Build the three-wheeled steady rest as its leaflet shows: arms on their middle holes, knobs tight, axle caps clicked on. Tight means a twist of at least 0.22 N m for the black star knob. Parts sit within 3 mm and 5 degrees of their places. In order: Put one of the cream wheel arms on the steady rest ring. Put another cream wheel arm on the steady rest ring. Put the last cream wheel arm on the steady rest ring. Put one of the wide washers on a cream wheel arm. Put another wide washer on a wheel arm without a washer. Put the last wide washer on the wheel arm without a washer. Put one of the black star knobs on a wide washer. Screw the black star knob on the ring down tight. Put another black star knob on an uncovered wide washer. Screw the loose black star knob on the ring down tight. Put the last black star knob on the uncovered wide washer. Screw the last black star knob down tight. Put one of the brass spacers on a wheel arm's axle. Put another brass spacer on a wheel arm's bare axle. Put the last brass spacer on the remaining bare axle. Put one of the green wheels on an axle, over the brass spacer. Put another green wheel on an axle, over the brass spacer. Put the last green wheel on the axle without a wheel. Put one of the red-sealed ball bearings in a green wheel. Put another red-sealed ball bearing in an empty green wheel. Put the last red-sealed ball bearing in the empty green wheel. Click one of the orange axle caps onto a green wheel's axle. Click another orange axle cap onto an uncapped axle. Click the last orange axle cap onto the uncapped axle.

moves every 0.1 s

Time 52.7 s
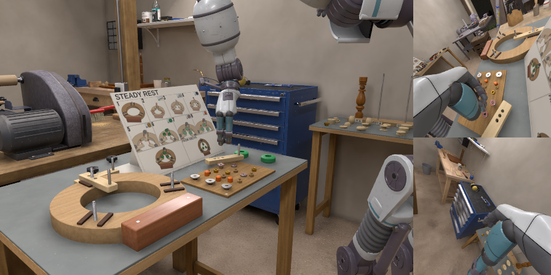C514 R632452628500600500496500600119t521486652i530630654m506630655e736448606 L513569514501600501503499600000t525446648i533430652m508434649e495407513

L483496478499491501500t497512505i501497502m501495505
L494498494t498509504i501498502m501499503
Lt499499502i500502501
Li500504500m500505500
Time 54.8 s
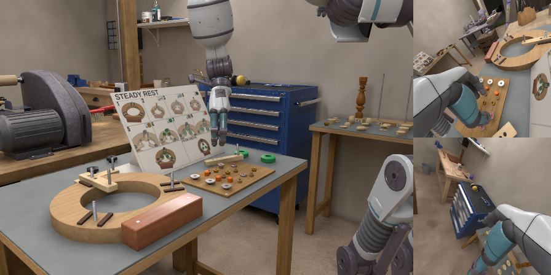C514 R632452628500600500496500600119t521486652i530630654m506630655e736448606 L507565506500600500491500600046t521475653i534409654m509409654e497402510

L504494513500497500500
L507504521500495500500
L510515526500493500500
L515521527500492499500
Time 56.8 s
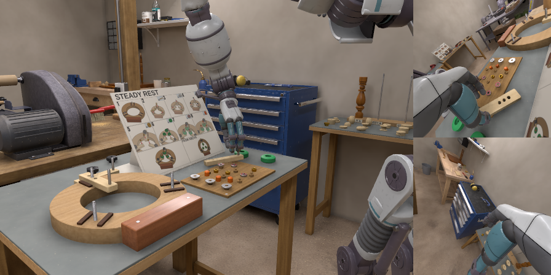C514 R633452628500600500496500600119t521486652i530630654m506630655e736448606 L520579527508599493471509595046t521475653i534409654m509409654e486429511

L498518501495500495500
L499517500497500497500
L500514500
L501510500
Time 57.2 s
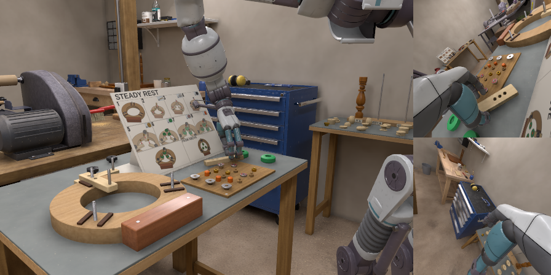C514 R632452628500600500496500600119t521486652i530630654m506630655e736448606 L520585527512599488472515595046t521475653i534409654m509409654e483441509

L501507500
L500504500
L499502500
L500501500
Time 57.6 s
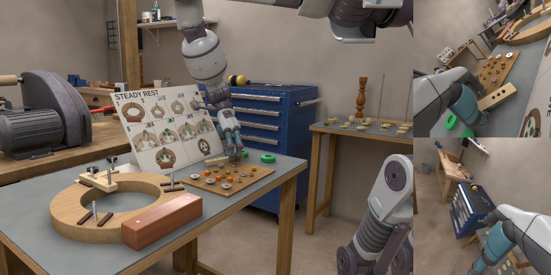C514 R632452628500600500496500600119t521486652i530630654m506630655e736448606 L520587527511599489472514595046t521475653i534409654m509409654e482443508

Lt500496500i500503500m500503500
Lt500495500i500505500m500505500
L500500500t500495500
Lt500495500i500505500m500505500
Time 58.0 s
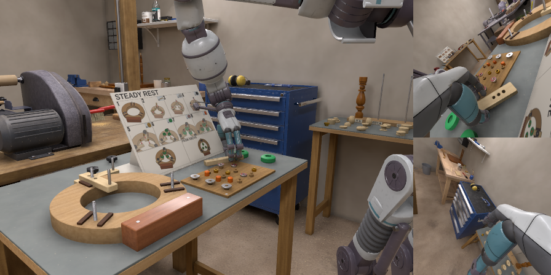C514 R633452628500600500496500600119t521486652i530630654m506630655e736448606 L520587527511599489472514595037t521470653i534413654m509413654e482443508

Lt500496500i500504500m500505500
Lt500496500i500505500m500505500
Lt500496500i500505500m500505500
Lt500501500i500505500m499500500
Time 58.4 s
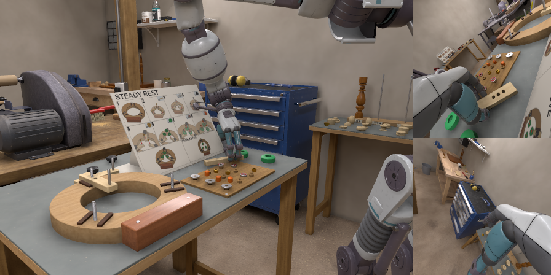C514 R633452628500600500496500600119t521486652i530630654m506630655e736448606 L520587527511599489472514595029t521468654i534418655m509418655e482443508

Lt500496499i500501499m500502499
Lt501487497i499504499m499505498
Lt502477494i499508498m500510497
Lt502476493i498510497m499511496
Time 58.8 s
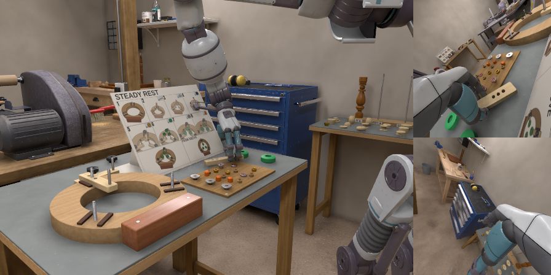C514 R633452628500600500496500600119t521486652i530630654m506630655e736448606 L520587527511599489472514595027t522465653i534419655m509418654e482443508

Li499512497m499512496
hold
Li499512497
Lm500512496
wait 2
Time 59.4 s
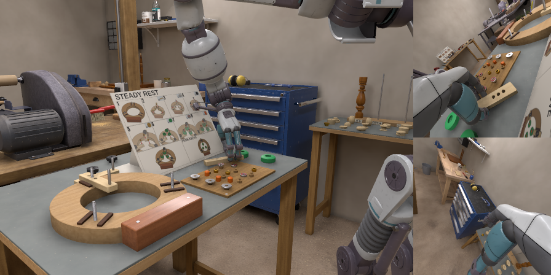C514 R633452628500600500496500600119t521486652i530630654m506630655e736448606 L520587527511599489472514595026t521466653i534419655m509419654e482443508

L500498500
L500495500
L500493500
L500490501
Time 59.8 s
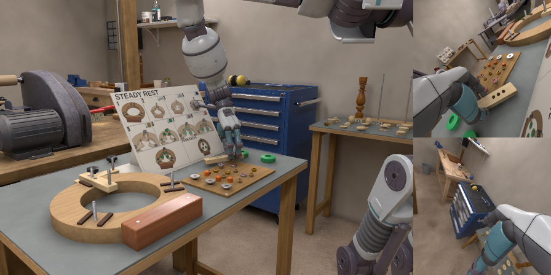C514 R633452628500600500496500600119t521486652i530630654m506630655e736448606 L520585527511599489472514595026t521466653i534419655m509419654e482441509

L500486500
L497483496
L491483488
L484485480
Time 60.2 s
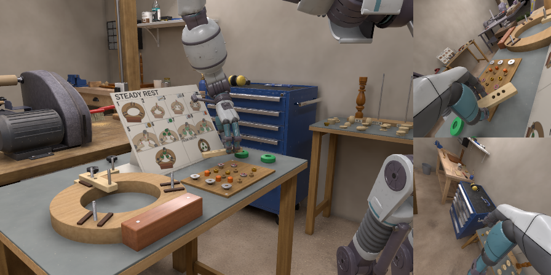C514 R633452628500600500496500600119t521486652i530630654m506630655e736448606 L519579525511599489472514595026t521466653i534419655m509419654e485432509

L478488472500498500500e510468500
L473490465500495500500e510467496
L469491459500491501500e509470490
L467491457501488502500
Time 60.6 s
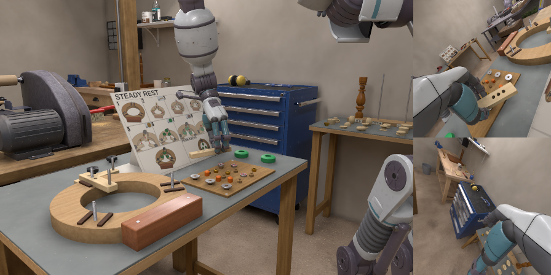C514 R633452628500600500496500600119t521486652i530630654m506630655e736448606 L508574511512599491465513593026t521466653i534419655m509419654e489419507

L467492456501486502500
L467491456500485501500
L468491455500484501500
L467491455500484502500
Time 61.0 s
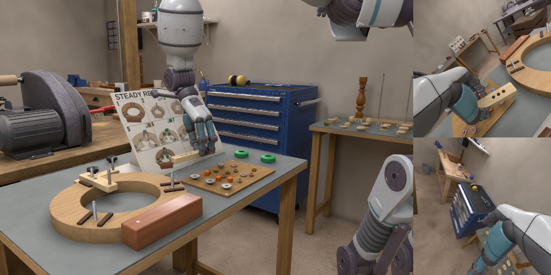C514 R633452628500600500496500600119t521486652i530630654m506630655e736448606 L492570490511599495442511581026t521466653i534419655m509419654e491411499

L467491456500483502500
L468491456500483502500
L469491455500483502500
L469491455500483502500
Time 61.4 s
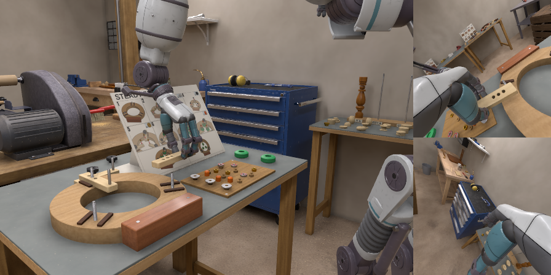C514 R633452628500600500496500600119t521486652i530630654m506630655e736448606 L480567474510599498426509566026t521466653i534419655m509419654e491409490

L469491455500483502500
L468492455500483502500
L468493455500483502500
L469493455500484502500
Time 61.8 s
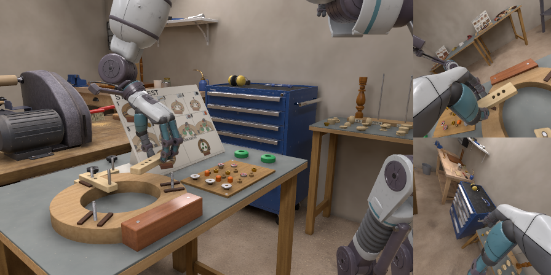C514 R633452628500600500496500600119t521486652i530630654m506630655e736448606 L464563453507600500410507542026t521466653i534419655m509419654e490412481

L469494455500484502500
L469495455500485502500
L469497455499487502500
L471499456499489502500
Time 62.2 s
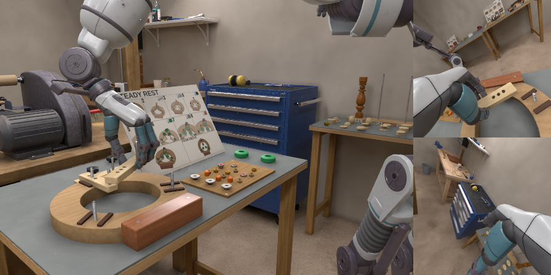C514 R633452628500600500496500600119t521486652i530630654m506630655e736448606 L451561434505600501403505522026t521466653i534419655m509419654e487421475

L473502460499493503500
L477504467499496503500
L483507474
L489509482499500502500
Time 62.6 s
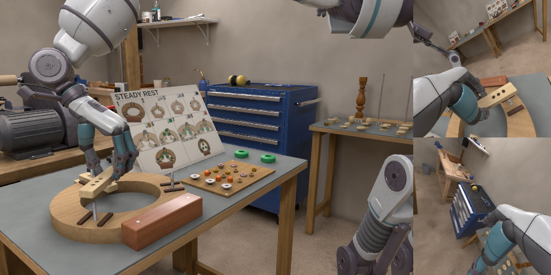C514 R632452628500600500496500600119t521486652i530630654m506630655e736448606 L442564421503600501401503517026t521466653i534419655m509419654e483433472

L494509489
L497507495499500502500
L499505499499500502500
hold
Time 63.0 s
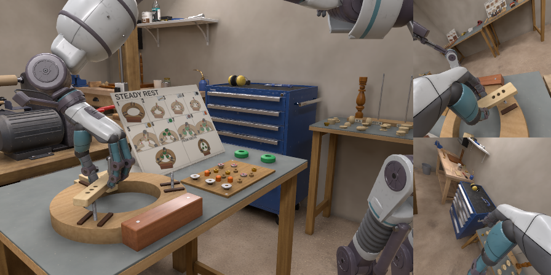C514 R632452628500600500496500600119t521486652i530630654m506630655e736448606 L441566419501600500401501517026t521466653i534419655m509419654e482437472

L500501500
L500500499500500501500
hold
L500500500
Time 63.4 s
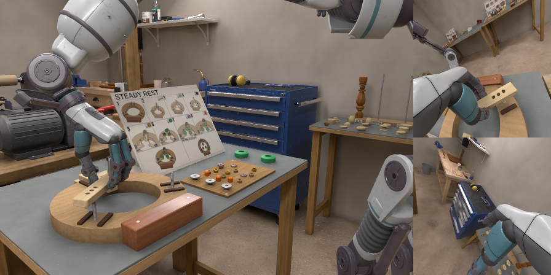C514 R633452628500600500496500600119t521486652i530630654m506630655e736448606 L441567419500600500401500517026t521466653i534419655m509419654e482436472

hold
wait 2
L500501501499500498500
L500503502498500497500
L499505502
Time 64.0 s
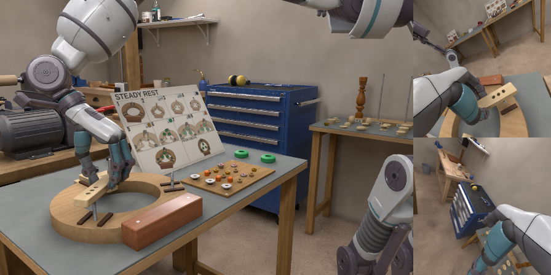C514 R633452628500600500496500600119t521486652i530630654m506630655e736448606 L441567419502600499401502517026t521466653i534419655m509419654e482438473

L499505501
L500503500500499500500
L501503500
L500503500
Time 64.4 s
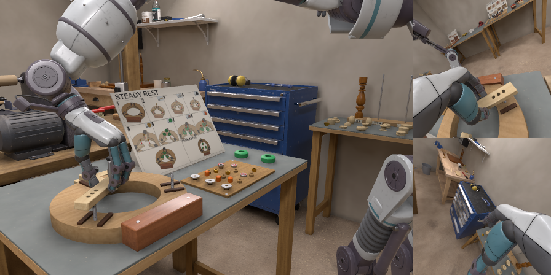C514 R632452628500600500496500600119t521486652i530630654m506630655e736448606 L441569419502600498401503516026t521466653i534419655m509419654e482440473

L500504500
L500504500
L500504500
L500503500
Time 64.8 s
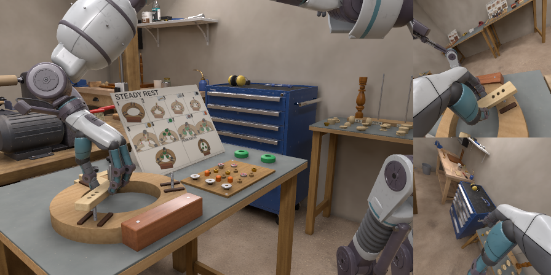C514 R633452628500600500496500600119t521486652i530630654m506630655e736448606 L441571419502600498401503516026t522465653i534419655m509419655e481441473

hold
L500502500
hold
hold
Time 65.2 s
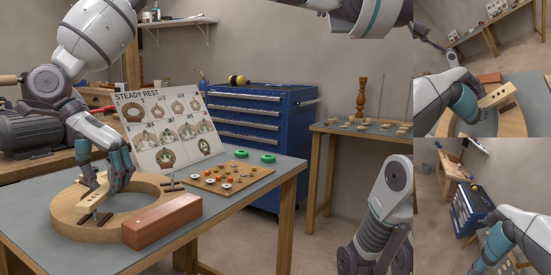C514 R633452628500600500496500600119t521486652i530630654m506630655e736448606 L441571419502600498401503516026t522466653i534419655m509419655e481442473

hold
L500502500
L499505500
L499508500
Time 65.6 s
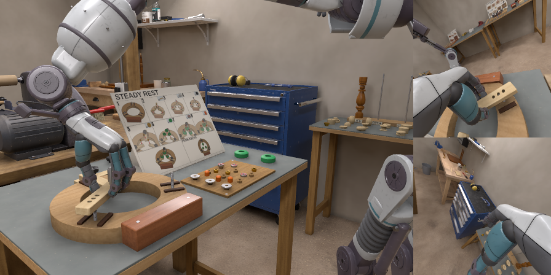C514 R633452628500600500496500600119t521486652i530630654m506630655e736448606 L441572419502600498401503516026t522466653i534419655m509419655e481443473

L500509500
L500509500
L500509500
L500508500
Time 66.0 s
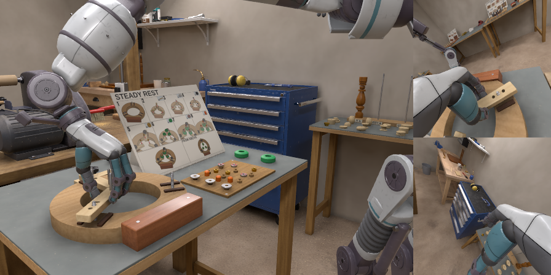C514 R633452628500600500496500600119t521486652i530630654m506630655e736448606 L441576419503600498401503516026t522466653i534419655m509419655e480447474

L500507500
L500505500
L501504500
L500502500
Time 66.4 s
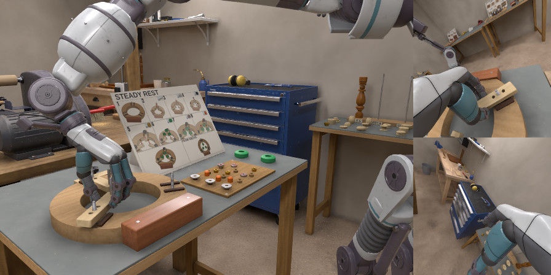C514 R633452628500600500496500600119t521486652i530630654m506630655e736448606 L441579419502600498401503516026t522466653i534419655m509419655e480449474

L499501500
L499501500
L499501501
L499501501
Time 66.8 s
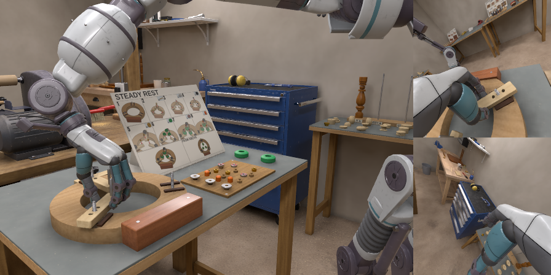C514 R633452628500600500496500600119t521486652i530630654m506630655e736448606 L440579419502600498401503516026t522465653i534419655m509419655e480449474

L500502500
L500503500t500478494i498513496m499512495
L500503500
hold
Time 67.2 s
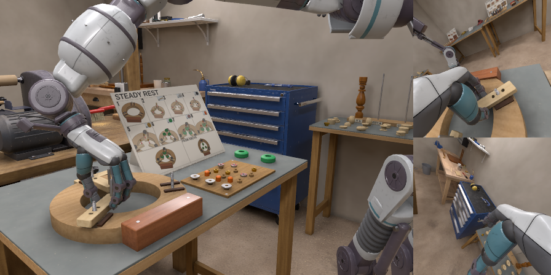C514 R633452628500600500496500600119t521486652i530630654m506630655e736448606 L440579419502600498401502516026t522465653i534419655m509419655e480450474

hold
hold
L500498499503501498500
L500494498506501497500
L499495499505501497500
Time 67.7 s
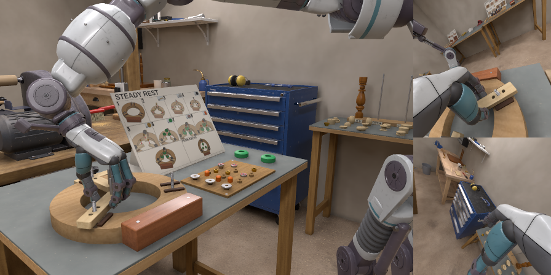C514 R633452628500600500496500600119t521486652i530630654m506630655e736448606 L441578419504600502401504516026t522466653i534419654m509419654e480450474

hold
L501500500
L501501500
L501502500
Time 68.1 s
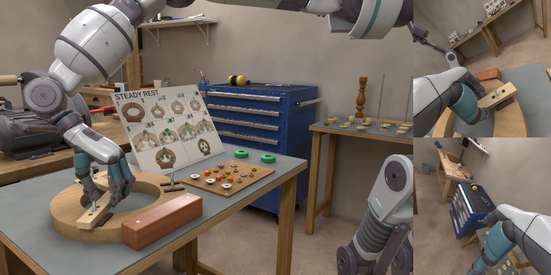C514 R633452628500600500496500600119t521486652i530630654m506630655e736448606 L441578419506600504402505517026t522466653i534420654m509419654e480451474

L500502500
L499502500
L498502501
hold
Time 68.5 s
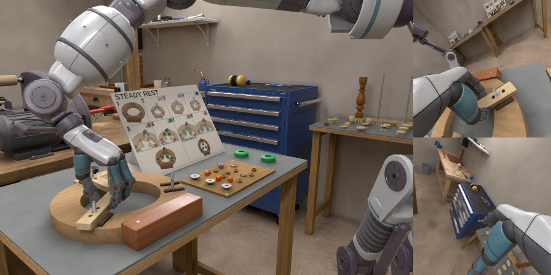C514 R633452628500600500496500600119t521486652i530630654m506630655e736448606 L441579419506600504402505517026t522466653i534419654m509419654e480452474

L499501500
L499502500
L500502500
L500502500
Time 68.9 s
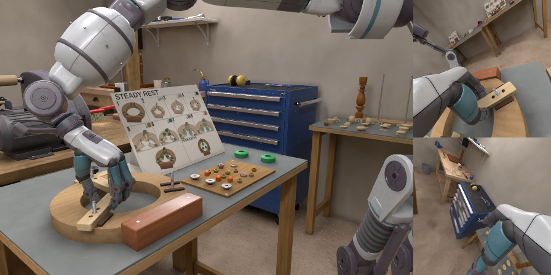C514 R633452628500600500496500600119t521486652i530630654m506630655e736448606 L441579419506600503402505517026t522466653i534420654m509419654e480453474

hold
L499501500
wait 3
Lt500488497i499506498m500506498
Lt500501500i500501500m500501500
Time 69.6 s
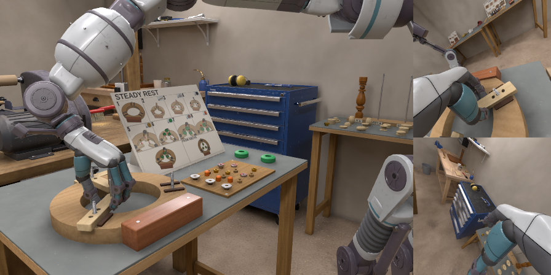C514 R633452628500600500496500600119t521486652i530630654m506630655e736448606 L441580419506600503402505517027t522466653i533419654m509419654e480453474

Li500499500m500499500
L500501500t500501500
Li500499500m500499500
Lt500501500
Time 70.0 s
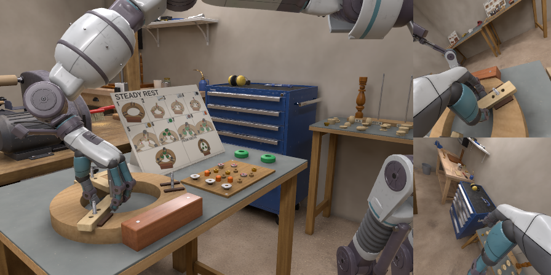C514 R633452628500600500496500600119t521486652i530630654m506630655e736448606 L441580419505600504402505517030t522468653i534417655m509417655e480454474

Lt500505500i500495500m500495500
Lt500508500i500492500m500491500
Lt500506500m500493500
Lt500502500i500497500m500497500
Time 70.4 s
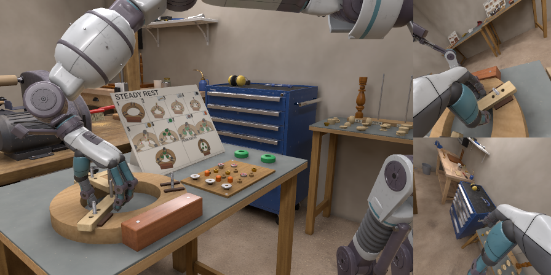C514 R633452628500600500496500600119t521486652i530630654m506630655e736448606 L441580419505600504402505517044t522474653i534410655m509410655e480454474

hold
hold
L500498500
L500495500
L500489500
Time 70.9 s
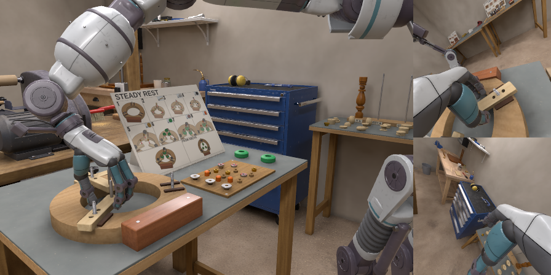C514 R632452628500600500496500600119t521486652i530630654m506630655e736448606 L441579419505600504402505517044t522474653i534410655m509410655e480453474

L500484500
L500478500t500503500i500497500m500498500e502481501
L500472501m500497500
L500465504500499500500
